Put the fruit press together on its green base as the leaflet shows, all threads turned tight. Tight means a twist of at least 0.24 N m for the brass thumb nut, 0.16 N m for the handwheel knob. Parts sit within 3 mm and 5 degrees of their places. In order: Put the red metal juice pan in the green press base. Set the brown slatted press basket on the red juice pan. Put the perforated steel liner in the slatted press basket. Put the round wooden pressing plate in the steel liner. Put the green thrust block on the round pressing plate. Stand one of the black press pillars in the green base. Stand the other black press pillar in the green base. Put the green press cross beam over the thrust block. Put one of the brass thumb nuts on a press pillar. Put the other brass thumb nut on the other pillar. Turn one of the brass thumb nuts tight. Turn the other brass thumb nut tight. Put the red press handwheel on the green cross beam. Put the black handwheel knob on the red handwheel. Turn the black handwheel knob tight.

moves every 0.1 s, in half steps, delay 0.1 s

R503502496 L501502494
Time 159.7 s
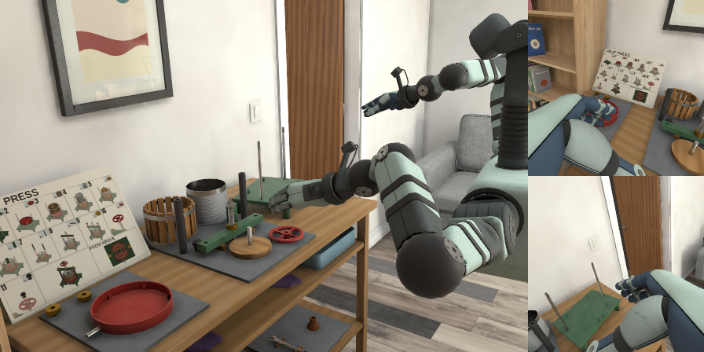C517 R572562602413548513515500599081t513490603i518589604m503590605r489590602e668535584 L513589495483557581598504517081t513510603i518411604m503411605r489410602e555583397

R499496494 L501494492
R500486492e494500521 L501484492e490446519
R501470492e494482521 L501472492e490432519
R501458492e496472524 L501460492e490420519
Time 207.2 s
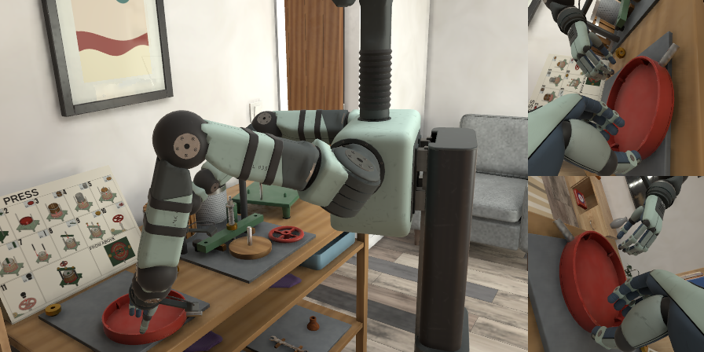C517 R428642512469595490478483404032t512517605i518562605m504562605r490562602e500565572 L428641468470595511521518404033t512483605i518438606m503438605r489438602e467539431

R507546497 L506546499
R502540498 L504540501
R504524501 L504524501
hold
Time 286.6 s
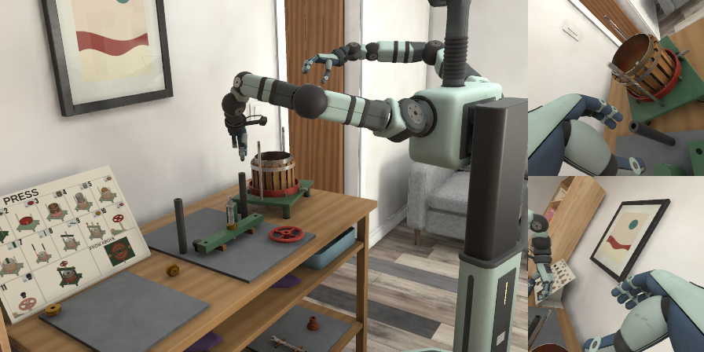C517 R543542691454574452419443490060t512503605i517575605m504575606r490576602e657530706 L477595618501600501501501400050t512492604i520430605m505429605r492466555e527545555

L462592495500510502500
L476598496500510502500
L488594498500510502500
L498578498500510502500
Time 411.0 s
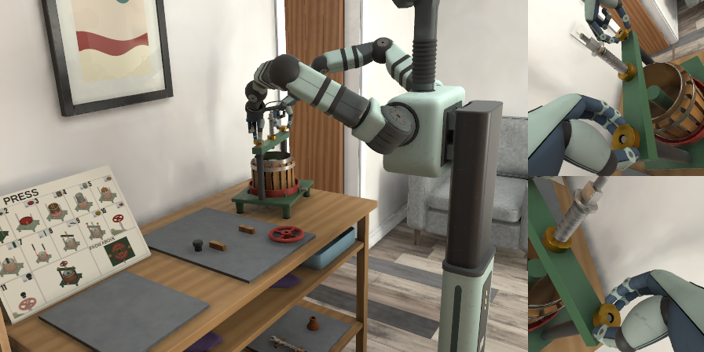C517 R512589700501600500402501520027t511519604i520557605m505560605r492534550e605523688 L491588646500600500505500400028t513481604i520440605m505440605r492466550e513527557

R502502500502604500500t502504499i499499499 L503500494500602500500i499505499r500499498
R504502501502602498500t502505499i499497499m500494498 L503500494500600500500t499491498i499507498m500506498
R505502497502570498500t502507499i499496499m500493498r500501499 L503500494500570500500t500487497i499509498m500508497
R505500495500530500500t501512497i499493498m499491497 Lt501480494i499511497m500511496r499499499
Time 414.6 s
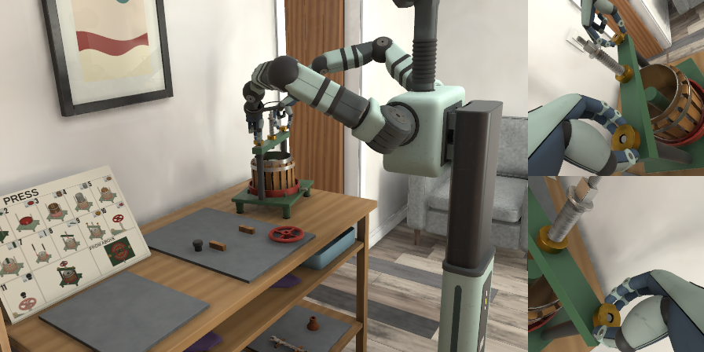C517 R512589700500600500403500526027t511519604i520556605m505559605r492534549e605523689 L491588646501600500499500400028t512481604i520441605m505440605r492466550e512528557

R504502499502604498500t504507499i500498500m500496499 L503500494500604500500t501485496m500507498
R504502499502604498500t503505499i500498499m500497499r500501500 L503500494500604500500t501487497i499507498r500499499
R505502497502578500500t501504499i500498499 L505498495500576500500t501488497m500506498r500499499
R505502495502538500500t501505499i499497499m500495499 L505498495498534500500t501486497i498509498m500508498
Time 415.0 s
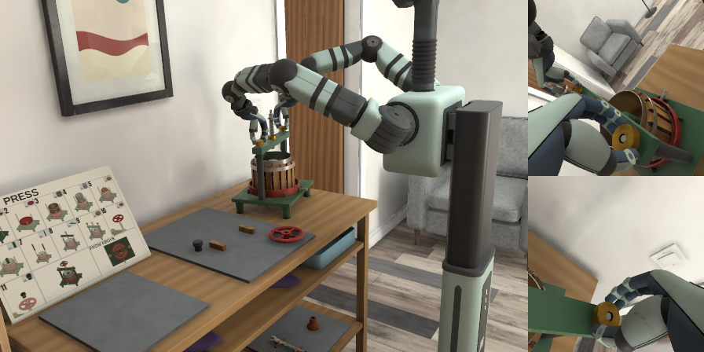C517 R512589700500600500446500584028t514519604i520558605m505561605r492535548e592521675 L490588646500600500431500427028t512481604i520440605m505440605r492465548e513530570

Rt501510498i499495499m500492498 Lt501484496i498510498m500509497r500499499
Rt502516496i499492498m500489497 L505498495500500500500t501481495i498511498m500510497
Rt502520494i499489497m500487495r500501500 Li499511497
Rt501517495i499490497m499488496r500501499 Lt502482495
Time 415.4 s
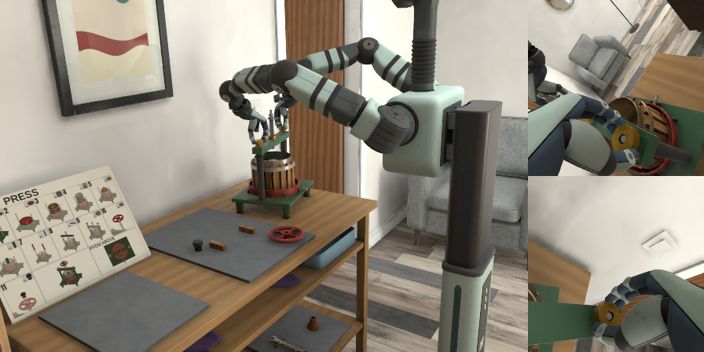C517 R512589700500600500454500589026t514520604i520558605m505560605r492535548e588523671 L490588646500600500425500433028t511480604i519441605m505440605r492464547e514531574

R505500497498502500500t500508498i499495499m500494498 Lt501491498i500505499m500505499
R505500497498504500500t500499500i500501500m500500501r500499500 L505498495498502500500t500501500i499500500m500501500
R507500497500506498500m500501500 L505498495500506500500i500499500m500499500
R507500497500508498500t500499500i500501500m500501500 L505500497500506500500t500501500
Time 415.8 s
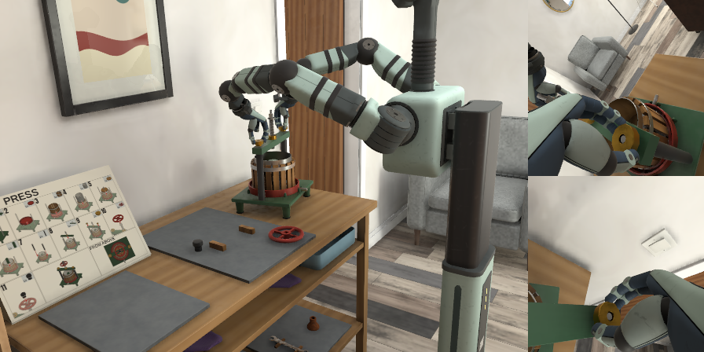C517 R512589700500600500456500590028t514519604i521559605m505561606r492535548e588523671 L490588646500600500424500435030t511482604i520440605m505439605r492464547e514531575

R507500497500478500500t500499500i499501500 L503500496498476500500i500499500m500499500
R504500499498430500500t500498500i499502500m500501500e557492564 L504500499498428500500t500501500i500499500m500499500
R506498499498400502500t500495500i499506500m500505500r500500501 L506498499500398502500t500506500i499495500m500495500r500500501e482496413
R507496497498392502500t499494500i500507500m500506499r500499504 L506496499500390502500t501506500i500494500m500494500r500501504
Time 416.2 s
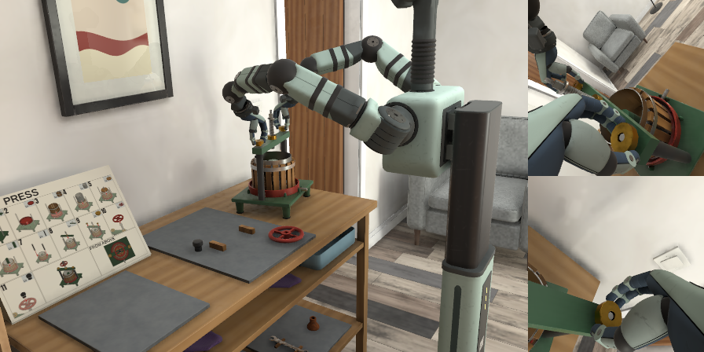C517 R512590700501600500430501571032t514518604i520561605m505564606r492535548e593522676 L490589646501600500449500414033t511483604i520437605m505437605r492464547e513530569

R503496496498390502500t499494500i500505500r500499505 L502496500500390500500m500496500r500502505
R500498500498390502500t499497500m500501500r500499505 L500498502502392500500i500498500m500499500r500502506
R499500504498392502500r500500504 L500498502502392502500m500501500
R502500502498390502500t499501500m500500501 L500500502500390502500t501499500r500500504
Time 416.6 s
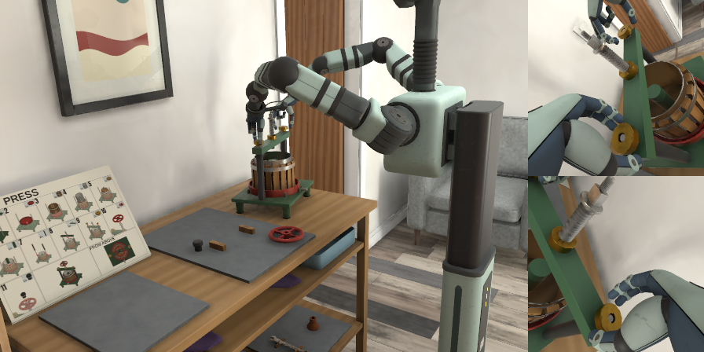C517 R512589699501600500400501497043t513512604i520567605m505568605r492534553e605524689 L491589646501600500528500404043t512488604i520432605m505432605r492466553e512528556

R504500501498392502500t499505500i500496500m500497500 L500498502500394502500t501495500i500504500m500504500r500500502e529474573
R504500501500398502500i500495500m500495500 L502498502500398502500i501505500m500505500
R502500498500420500500t500505500m500495499 L502498500500420500500t500495500i501505500m500505500
R503498496500460500500t500499500i500496500m500495500 L500498498502460500500t500496500i500505500m500505500
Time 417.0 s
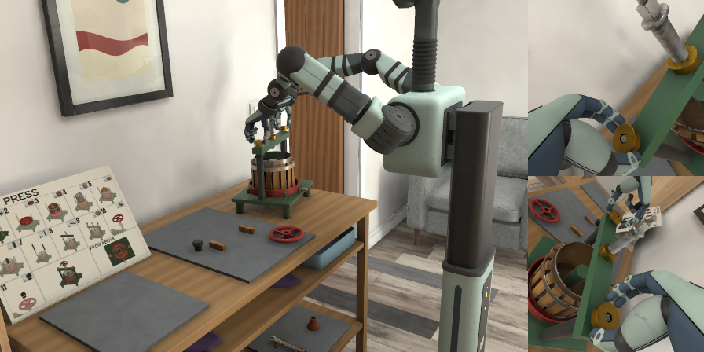C517 R512589700500600501430500428037t513515604i520563605m505565605r492534555e597534690 L490589647500600500587500451036t513484604i520436605m505436605r492466555e518522569

R503498494500494500500i500496500m500495500 L501498494500492500500i500505500m500505500
R504496491500506500500i500496500m500496500 L501498492500506500500t501493499i499503499m500503499r500500499
R503498493500518500500t500510499m500497499 L501498496500518500500t501479495i499508498m500508497r500500498
R503498496500538500500t502524495i499492498m500492497r500500498 L501500496500536500500t502468487i498515495m500515493r500500497
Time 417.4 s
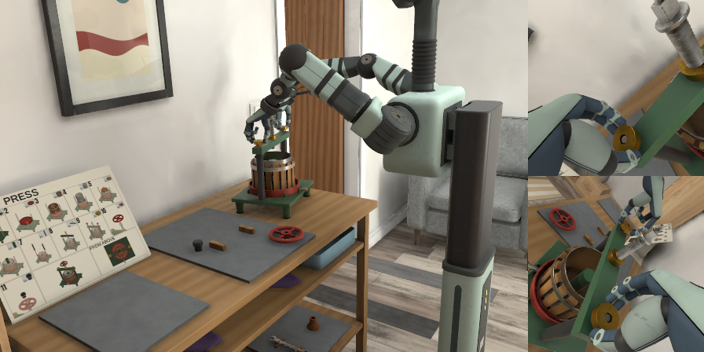C517 R512589700500600501435500424033t513514604i520559605m505560605r492534555e593537689 L490588647500600501590500457029t514482604i520440605m505440605r492466555e521521573

R502498498500552500500t504537487i498485495m499485494 L503498496500550502500i498515496
R501498496500556498500t505537484i498483494m499482492r500500497 L501498496500556500500t501469488i498516496m500516494r500500498
R499498494500566498500t505535486m499481493 L501498496500566498500t501473490i499515496m499515495r500500498
R499498494502582500500t505530489i498485496m500483494r500500498e530474504 L501498496500582498500t500476492i499513497m499513496r500500498e470532452
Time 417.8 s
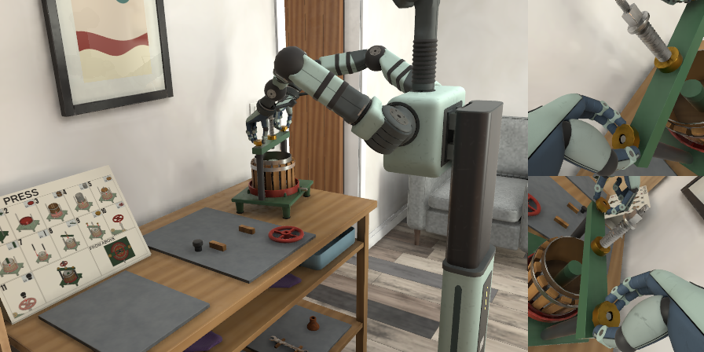C517 R513589700500600500414500448027t511519604i520558605m505560605r492534553e600531691 L491589647500600500572500431026t514480604i519441605m505441605r492466552e517523564

R501498494502596500500t504526491i498488497m500488496r500500498 L503500496500596500500t499481495i499509498m500509497r500500498
R501500494502602498500t504520494i499492498m500491497r500500498 L503500496502602500500t498487497i499506499m501507498r500500498
R503500496502604498500t504514497i499494499m500493498r500500498 L501500494500604500500t498491498i499504499m501505499r500500498
R503500496502604500500t504510498i500496499m501495499r500500498 L501500494500604500500t498494498i500503499m500504499r500499498
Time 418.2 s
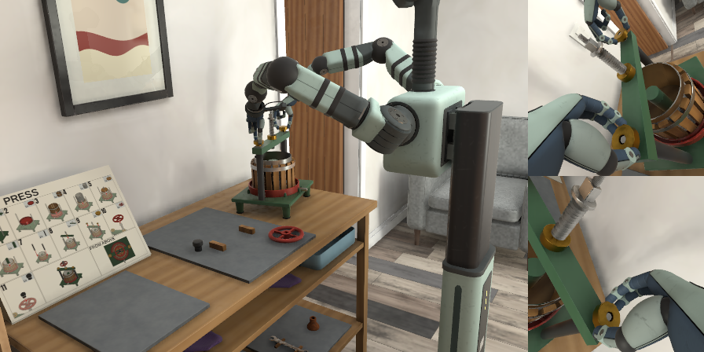C517 R512589700501600500403501523028t511519604i520558605m504560605r492534550e605524689 L491588646500600500504500400027t513481604i520441605m505440605r492466549e512528556

R502502498502604500500t503507499i500497499m501496499r500500498 L501500496500604500500t498496499i500502499m500503499
R504502499500602498500t502505499i500497499m500496499r500501499 L501500494500602500500t498494499i499504499m500505498
R505502497500586498500t502508499i499495499m500493498 L503498494500586500500t499488498i499507499m500508498r500499500
R503502494502544500500t502513497i498492498m500491497 L503498496500544500500t500481495i499510498m500512496
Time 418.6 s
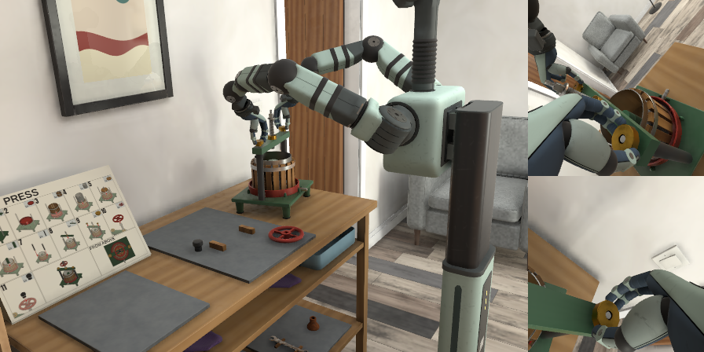C517 R512589700500600499444501583029t513518604i520559605m505561605r492534548e593522677 L491588646500600500434500425028t513480604i520440605m505439605r492465548e513531569

Rt503520495i498489498m500488496r499501499 Lt501480494i499512497m500513495r500499499
R505500495t503521494i499489497 Lt500482495i498510498m500512496
Rm499488496 Lt500484496i498509498m500511497
R503500494498502498500t502511498i499493499m500493498 L503498496498500500500t500491498i499504499m500506499
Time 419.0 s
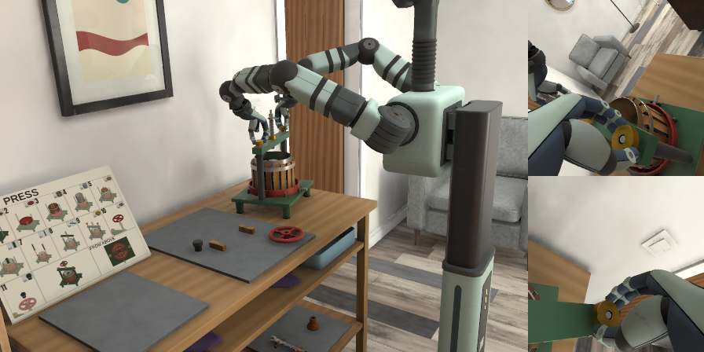C517 R512589700500600500454499589028t513519604i520559605m505560605r491536547e589523672 L491588646500600500426500433027t513480604i520441605m505440605r492464547e514531574

R503500494498504498500t500501500i499499500m500499500r501500501 L503498496500504500500t500499500i501500500m500501500r500500501
R503500496500506500500t500499500i499500500m500501500 L503500496500506500500t501500500i501500500m500499500
R505500497500506500500t500499500i499501500 L505500497500506500500t500501500i500499500
R505500497500484500500t500499500m500500499 L505500497500484500500m500499500
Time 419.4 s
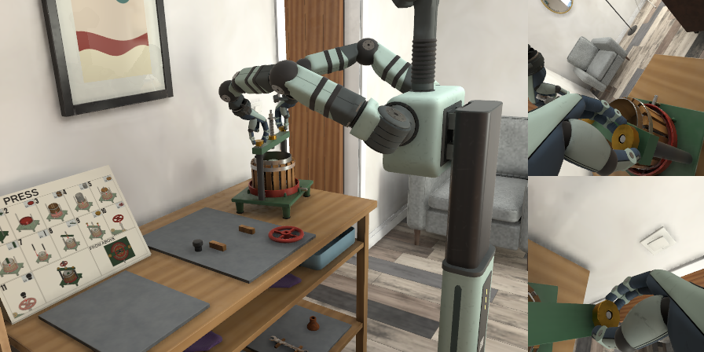C517 R512589700500600500457500590031t512518604i520560605m505562606r492536548e588523671 L490588646500600500424500435030t513481605i521440605m505438606r492464548e514532575

R503500496498440500500t500499500i500501500m500501500e547494554 L504500499500440500500t500501500i500499500
R503498496498404500500t500496500i500504500m501504500 L504498501500404502500t500504500i500496500m500496500
R505498497498392500500t500494500i500506500m500506500r500499503 L504496501500390502500t500507500i499493500m500494499r500501503e486500422
R504496499498390502500m500504500r500499504 L502496500500388500500r500501504
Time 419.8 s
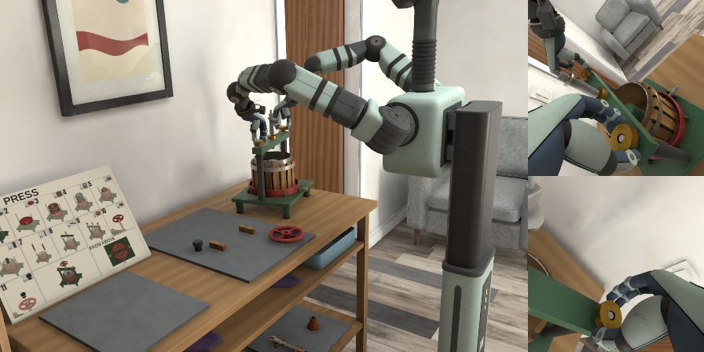C517 R512589700501600500420501560036t512515604i520564606m505565605r492536548e597522680 L491589646500600500464500407035t513483605i521437605m505435606r492464548e512530564

R502498500498388502500i500502500m500501500r499499505 L500498502500390500500i499497500m500498500r500501505
R500500502498386502500t501499500r500499504 L499500504500390502500m500501500r500501504
R502500502498388502500r500499503 L500500502502390502500r500501503
R504500503498392502500t500504500i500497500m500497500 L500498500502392502500t500496500i500503500m500503500r500501502e525474564
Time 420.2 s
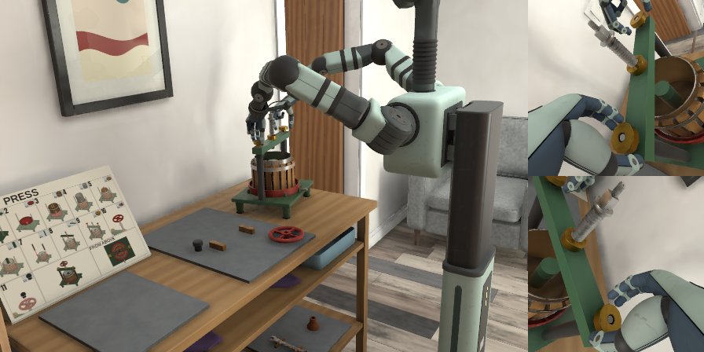C517 R512589699501600500402501481043t512512604i520567606m505567605r492534554e605526690 L491589646501600499544499410044t513488605i520432605m505432605r492466554e513528557

R502498500498396502500t500505500i500495500m500495500 L500498500500398502500t500495500i500505500m500505500
R502498498500412502500t500505500i500495500m500495500 L500498500500414500500t500495500i500505500m500505500
R505500497500450500500t500504500i500495500m500495500 L500498500500450500500t500496500i500505500m500505500
R505500495500488500500t500501500i500499500m500499500 L502500498500486500500t500499500i500505500m500505500
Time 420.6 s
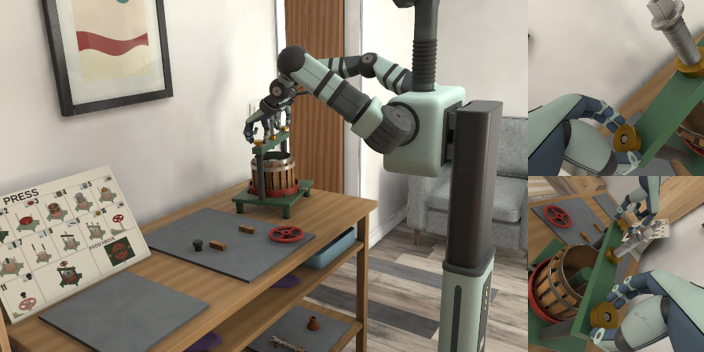C517 R512589700500600501433500426035t513515605i520563606m505563605r492534555e594536689 L490589646500600500589500454035t513484605i520437605m505437605r492467555e519522572

R503498493500506500500t501511498i500495499m500495499r500500499 L503498496500504500500t501494499i500503499m500502499
R503496493500516500500t502524493i499489497m499490496r500500498 L503498494500516500500t502480495i499507498m500507497r500499498
R501498496500534500500t504536485i498483494m499484493r500500497 L503498496500532500500t503473492i499511497m500511496r500500497
R501498496500548500500t504534486i498486495 L500498498502548500500
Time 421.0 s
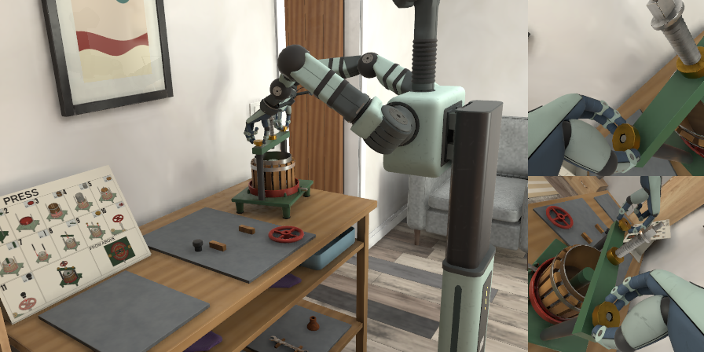C517 R513589700500600500432500427027t512519604i520557605m505559604r492534554e594536690 L490589646500600500588500453028t513481604i520440605m505440604r492466554e520522572

R501496494500556500500t504533487i498485496m500485495r500500498 L500498498502554500500t502475492i499514497m500513496r500500498
R499496494500564500500t503529489i499486496m500486495r500500498 L502498498500562500500t502476492i499513497r500500498
R499498496502580498500t503526491i499489497m500489496r500500498e530476504 L504498499500578500500t501478493i498512497m499511496r500500498e472530452
R501498496502594498500t502519495i499493499m500492498r500500498 L505498497500594498500t501481495i498509498m499509498r500500498
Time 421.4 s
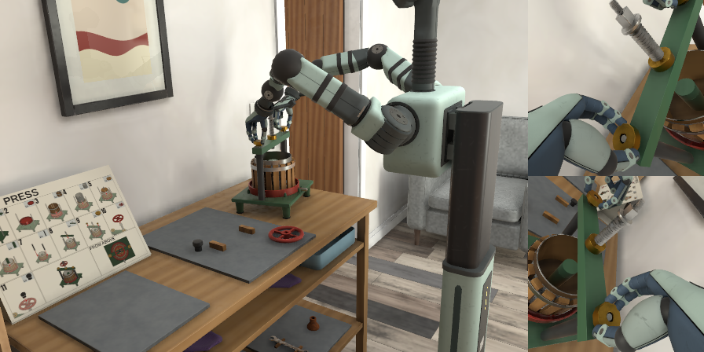C517 R512589700500600500407500464026t512519604i520556605m505558604r492534551e602529691 L490589646500600500559500420027t512481604i520441605m506441605r492466551e515524562

R501498496502602500500t502514497i499496499m500495499r500500498 L503500496500602498500t502484496i499507498m500507498r500500498
R503498496502604500500t502510498i499498499m500496499r500501498 L503500496500604500500t502486497i500506499m500506498r500500498
R504500499502604500500t503507499i499499500m500497500 L503500494500604500500t502488497r500499498
R504500499502604500500t503504499m500497499 L503500494500604500500t501489498m500506498
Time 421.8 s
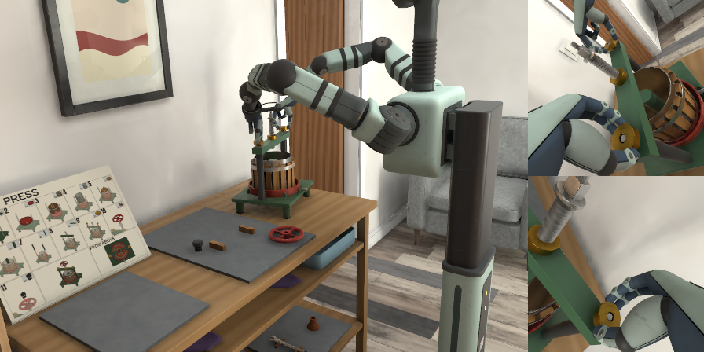C517 R512589700500600500407500536028t511519604i520558605m505560605r492534548e604523688 L491589646500600500488500401028t512481604i520440605m505440605r492466549e511530557

R504500499502606498500t503507499i500497500m500495499r500501500 L503500494500604500500
R504500499500592498500t502511498i499493499m500493498 L505498495500590500500t500488497i499508498m500508498r500499499
R505500497500554500500t501513497i499492498m500492497r500501499 L505498495500552500500i499509498
Ri499493498
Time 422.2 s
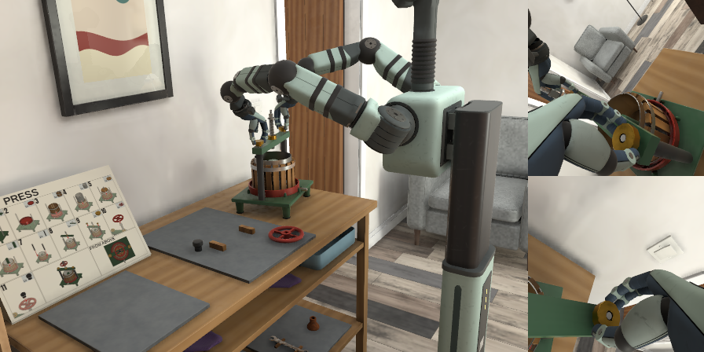C517 R512590700500600499451501587027t513519604i520558605m505560605r492535548e590523674 L490588646500600500428500431028t512481604i520440605m505440605r492465547e513531572

Rt501512497i499495498m500493498 Lt501487497r499499500
Lt501486497
R505500495500502498500t501508499i499496500m500495499 L505498495498500500500t501491498i499505499m500505498
R505500495500504498500t500502500i500499500m500499500 L505498495498502500500t500498500i500501500m500501500r501500500
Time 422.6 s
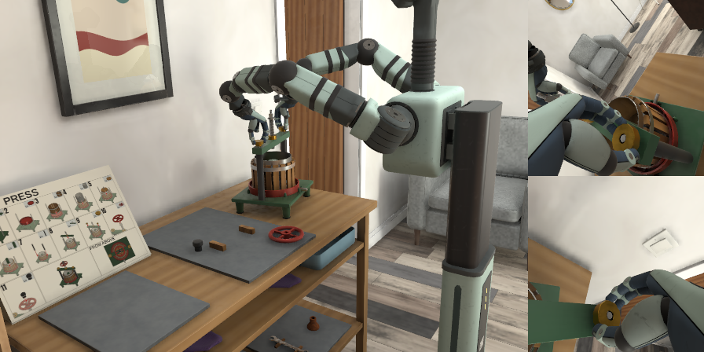C517 R512590700500600500454500589027t513520604i520559605m506560605r492536547e589523672 L490588646500600500426500433028t512481604i520441605m504440605r491464547e514532574

R507500497500506500500t500499500i500499500m500500499 L503498494500504500500t500501500i500499500m500499500r501501500
R507500497500506500500t500499500i500500499 L505498495500506500500
R507500497500492500500t500499500m500500499 L505500495500492500500t500501500i500499500
R506500499500450500500t500498500i500501500 L505500497498448500500t500501500m500500499
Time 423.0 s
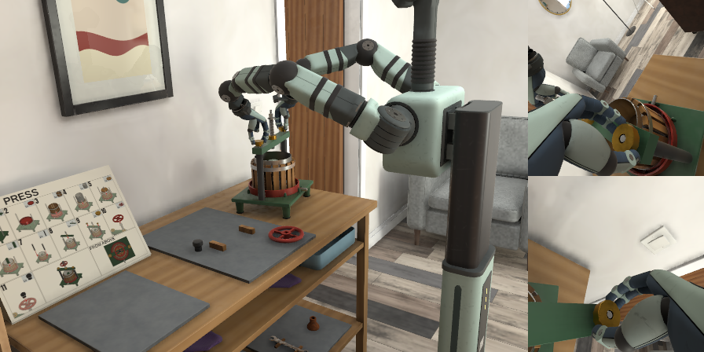C517 R512590700500600500457500590030t513518604i520560605m506562605r492536547e588524671 L490588646500600500423500436031t512482604i520438606m504438605r492465547e514532575

R504498499498410500500t500496500i500503500m500503500 L506500499498406500500t500504500i500497500m500497500
R505496497498392500500t500494500i499508501m500507501r500499503e573506579 L506496499500390500500t501506500i500494500m500494500r500501503e482504415
R503496496498388502500i499506500m500507501r500498505 L504496499502388500500m501495500r500501504
R500500498498388502500r500498505 L502498500500390502500i500497500m501498500r500501505
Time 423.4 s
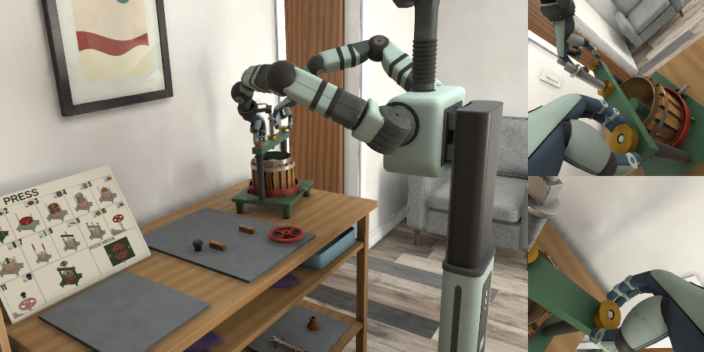C517 R512589700501600500416501555037t513515604i520564605m506566605r492535548e600522683 L491589646501600500469500405038t512485604i520435606m504435605r492465548e511531561

R500500502498388502500m499500500r500499505 L499498504500388502500r500501505
R501500504498390502500m500498500 L499500504500390500500r500500504e516478532
R502500502498392502500t500504500i500498500r500500503 L500498502502394500500t500496500i500503500m500502500r500500503
R502500500498394502500t500505500i500495500m500495500 L500498500502396502500t500495500i500505500m500505500
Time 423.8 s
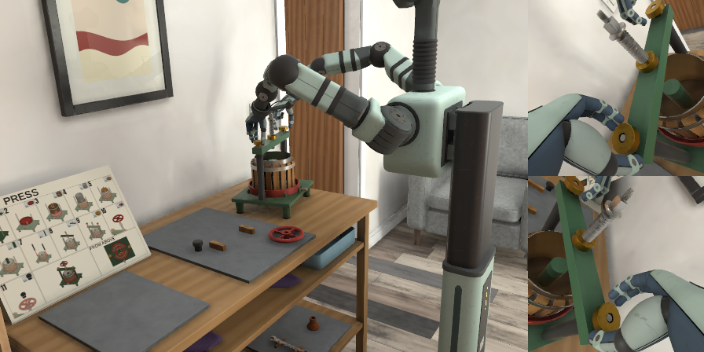C517 R512589700501600500403501476044t513512604i519567605m505569605r492533554e604528692 L491589646501600500549499413043t512488604i520432606m505433605r492466554e513527559

R502498498500406502500t500505500m500495500 L500498498500406502500t500495500i500505500m500505500
R505498497500442500500t500499500i500495500m500495500 L500498498500442502500t500496500i500506500m500505500
R503498494500482500500i500496500m500495500 L502500498t500499500i500505500m500505500
R503498493500504500500t499500500i500498500m500498500 L501500494500502500500t501491499i499505499m500504499r500500499
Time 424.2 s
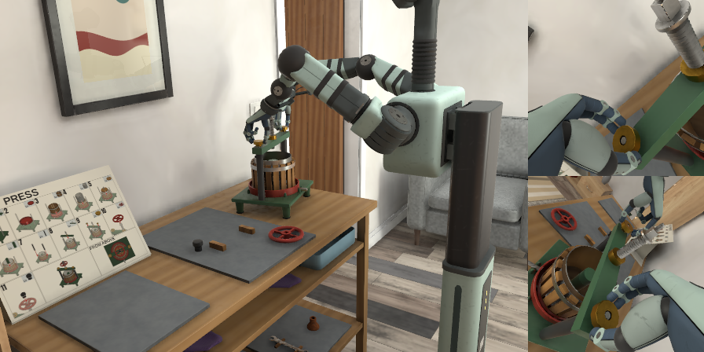C517 R512589701500600501438500421035t513515605i519562605m505562605r492533556e592538689 L490589647500600501592501460033t512484605i520439606m505439605r492466555e520522573

R503498493500514500500t500511498i500497499m500496498r500500499 L501498494500512500500t502477494i499510497m500509497r500500498
R503498496500530500500t500501500i501500500m500498500 L503498496500528500500t503472491i498512496m500511495r500500497
R502498498500546500500t501506499i500498500m500497499 L503498496500546500500i498512496m499511495e476516457
R501498496500554500500t503520495i499492498m499490497r500501498 L501498496500556500500t501473491i498514496m499513495r500500498
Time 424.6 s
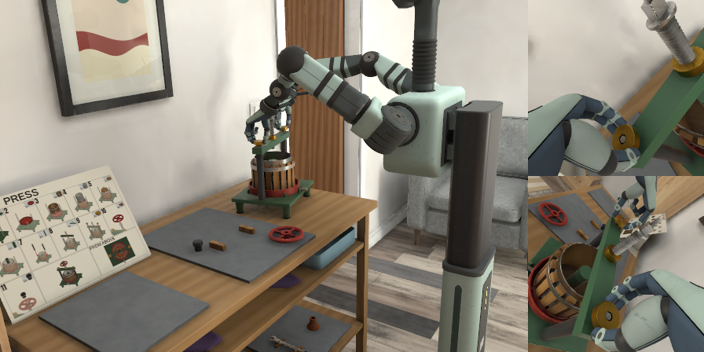C517 R512589700500600500427500432032t512516604i520560605m505560605r492533555e595535690 L490589647500600500585500447027t514481604i520442605m505441605r492466553e519523571

R501498494500560498500t504533489i498484496m499484494r500500497 L501498496500560500500t500476492i499513496m500512496r500500498
R501498496502576498500t503528491i499488497m499487495 L503498496500574498500t499479494i499512497m500511497r500500498
R501498496502592500500t503525493m500487496r500500498e527472499 L503498496500592498500t499483495i499509498m500508498r500500498
R503498496502602500500t503525492r500500498 L503498494500602500500t499486497i499507499m500507499r500500498
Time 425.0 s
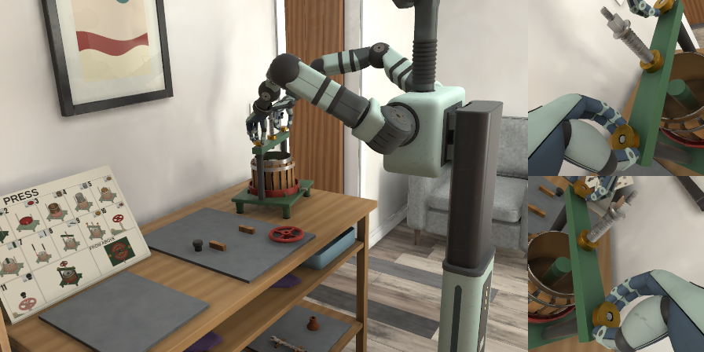C517 R512589700501600500403501478026t512518604i520557605m505558604r492534552e603528691 L491589647501600500548500412027t513480604i520442605m505441605r492466551e514527560

R503498496502602500500t504523493i498491497m500488496r500500498 L501500496500604500500t499490498i499505499m501505499r500500498
R504500499502602498500t504519495i498492498m500490497r500500498 L501500496500602498500t498493498i500505499r500499498
R504500499502602498500t504514497i499495499m500492498r500500498 L503500494500602500500t498494499i500504500m500504499
R504500499502604498500t503510498i499495499m500493498r500500498e423506433 L503500494500604500500t498495499i500504499m500503499
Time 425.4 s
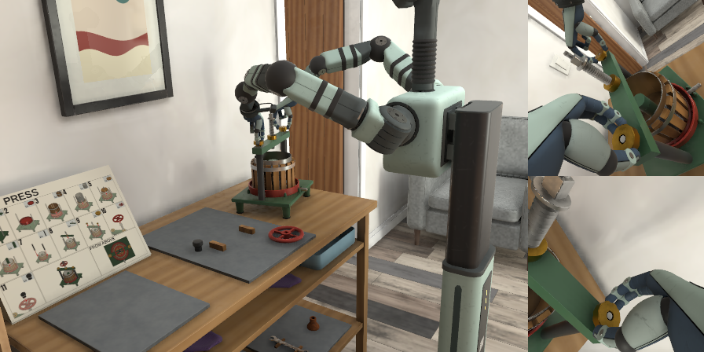C517 R512589700500600500414500551027t512519604i520558605m505559605r492534550e603523686 L491589646500600500473500404028t513481604i520441605m505440605r492466548e511531559

R505500497502596500500t502507499i499496499m500494498r500501498 L503498494500598500500t499492498i499506499m500506498r499499500
R505500497500560500500t501506499i499497499m500495498 L503498496498560500500m500507498r499499499
Rt501508499i499496499m500493498 L503498496498522500500t500491498i499507499m500508498
R507500495500504498500t501512498i499494499m499492498r500501499 L505498495t499489497i499508498m500508497
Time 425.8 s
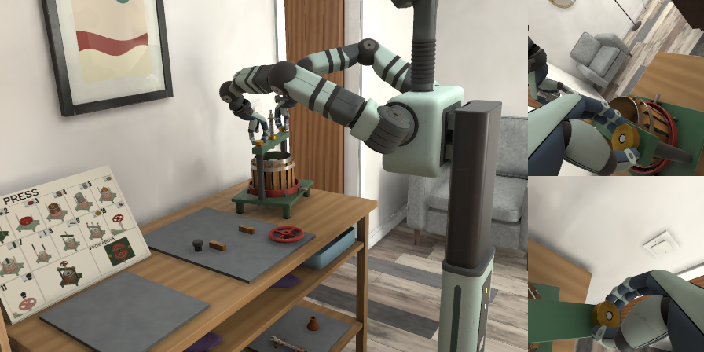C517 R512590700500600500452500588028t513518604i520558605m506559605r492535548e589524674 L490588646501600500427501432028t512481604i521441606m505440605r491465548e513532574

Rt501514497i499493499m499491497 Lt499488497m500508497
Rt501515496i499491498m499489496r499501499
Rt500510498i499493499m500492498r500501500 Lt500491498i499505499m500506498
R505500497498504500500t500503499i500498499m500497499r500500501 L503498496498502502500t500497500i500502500m500502500
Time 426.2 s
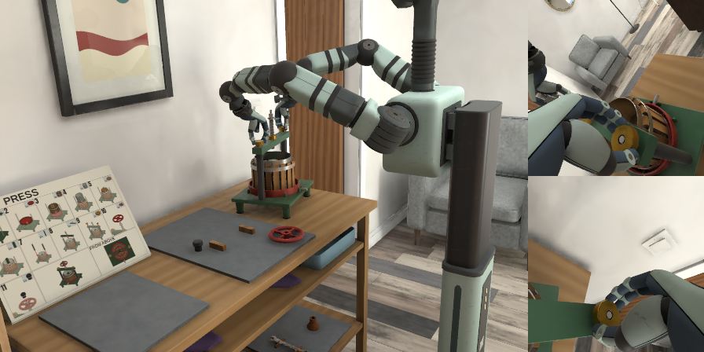C517 R512590700500600500454500589027t513519604i520559605m505560605r491536547e589524673 L491588646501600500425501433027t511481604i521442605m505440605r491464547e514532574

R505500497498506500500t500499500i500501500m500501500r501499500 L503498496498504500500t500501500i500499500m500500501
R505500497500506498500r500499500 L503498496500504500500m500499500
R505500497500498498500t500499500i500501500m500501500 L503500496500498500500t500501500
R505500497498458500500t500499500i499501500 L504500499500458500500t500501500i500499500
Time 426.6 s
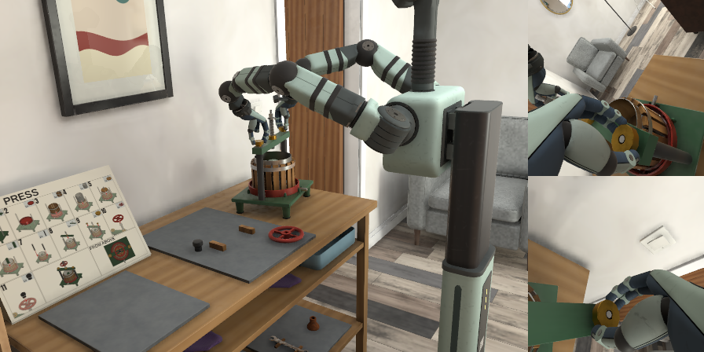C517 R512590700500600500457500590031t513518604i520561605m505562606r492535547e587524672 L491588646501600500424501435031t511482604i521440606m505438606r491464547e514532575

R504500499498414500500t500497500i499503500m500502500 L504500501498414500500t500503500i500497500m500498500
R504496499498394502500t500494500i500506500m500506500r500499503 L504496499498392502500t501506500i499492500m500494500r500501502e480504415
R503498496498390502500m500506499r500499504 L504496501500388502500i499492499m500494499r500501504
R500498498498390502500r500499505 L500498500500390502500i499496499m500497499r500500505
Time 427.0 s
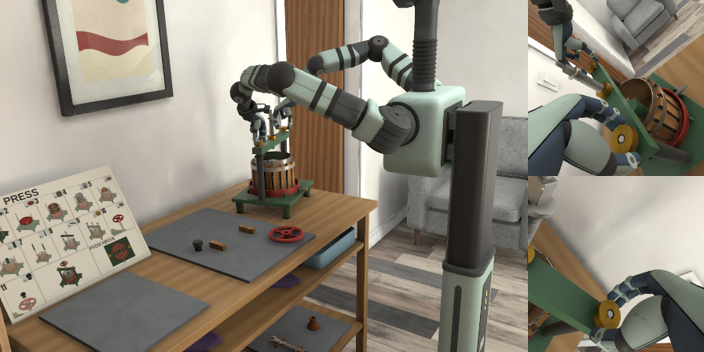C517 R513589700501600500413501549039t513514604i520565605m505566606r492534549e599522683 L491589646501600499476500403039t512486604i520434606m505434606r491465548e511531562

R498500500498390502500m500501500r500499505 L500498502502392502500r500501505
R500500502498390502500m500499500r500500504 L500498502502390500500i500501500m500501500r500501504
R502500502498390502500t500503500i500498500r500500503 L500500502502390500500t500497501i500502501r501501503
R502498500498392502500t500505500i500495500m500495500 L500498502500394502500t500495501i500505501m500504501e531474583
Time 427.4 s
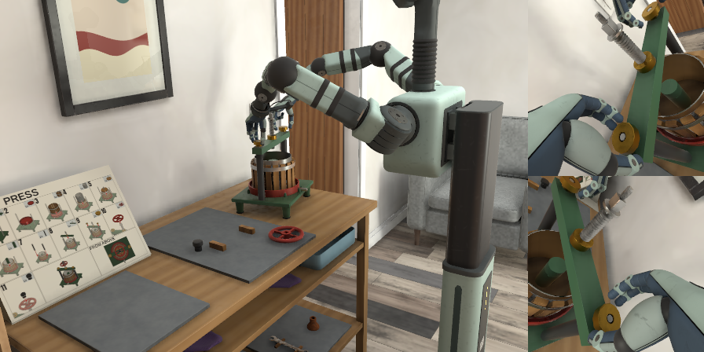C517 R512589700500600500405500469043t513512604i520567605m505568605r492534554e605527692 L490589646501600500554500416043t512488604i520432605m505432605r491466554e512528558

R502498498500398502500i500495500 L500498500500400502500t500495500i500505500m500504500r500500501
R505500497500434500500t499500500i500495500m500495500 L502498500500434502500t500495500i500505500m500505501
R503500496500478500500t499499500i500495500m500495500 Lt500496500i500505500m500505500
R503498494500504500500m500495500 L501498496500502500500t501500500i500504500m500505500
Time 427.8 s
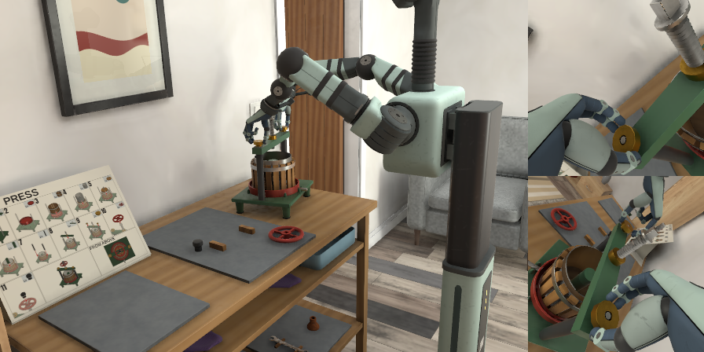C517 R512589701500600501438500421035t513515604i520561605m505563605r492534555e593538689 L490589647500600500592500460034t511484605i520438605m505437605r491466555e519524574

R503496493500512500500t500509499i499496499m500497499 L503498494500512500500t502491498i500503499m500503499
R503498494500528500500t502524495i499490498m500492497r500500498 L503500496500528500500t502481495i499506498m500506497r500500498
R502500498500546500500t504536487i498484495m500486494 L502500498500544500500t501483495
R503498496500554500500t505538484i498483494m500484493r500500497 L502498498502552500500t501482495i499508498m500507498r500500497
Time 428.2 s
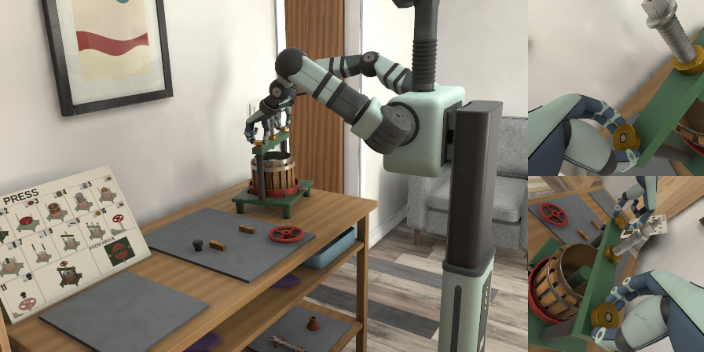C517 R512589700500600500427500432028t511517604i520557605m505559605r492534554e595535690 L490589646500600500585500447028t513481604i520440605m505440604r491466554e518524571

R501498494500558498500t505534486 L502498498500558498500t501478493i499511497m500509497
R501498494500574498500t506529490i498485496m499486496r500500498 L502498498500574498500t502476492i499512497m499511496r500500498e472530452
R501498494502592500500t507524493i498488497m499489497r500500498 L502498498500592498500r500500498
R503498496502600500500t507518496i498492498m499492498r500500498 L503498496500600500500t503475491i499512497r500500498
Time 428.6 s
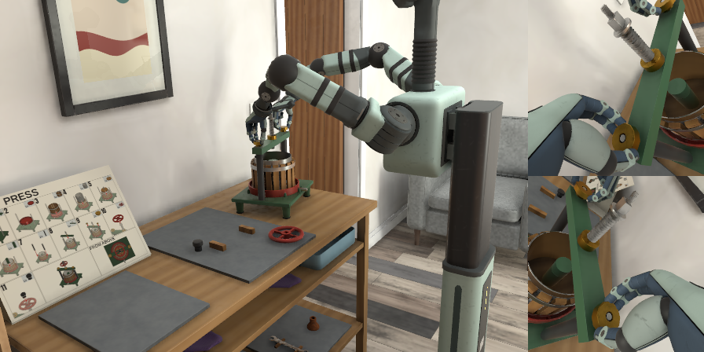C517 R512589700500600500403500475027t509519604i520557605m505559605r492534552e603528692 L491589646501600500549500413027t512480604i520441605m505440604r491466552e513527560

R505500497502604498500t507513497i499494498m500495498r500500498 L505498497500604500500t503476492r500500498
R505500497500602498500t506509498i499496499m500496499r500500498 L505498497500602500500t502478493m501510497r500499498
R505500497502604500500t505506499i499496499m500497499r500501498 L505498497500604500500t502480494i499511498m501509498r500499498
R505500497502604500500t504507499i499494499m500495499 L505498495500604500500t502482495i499509498m501508498r500499498
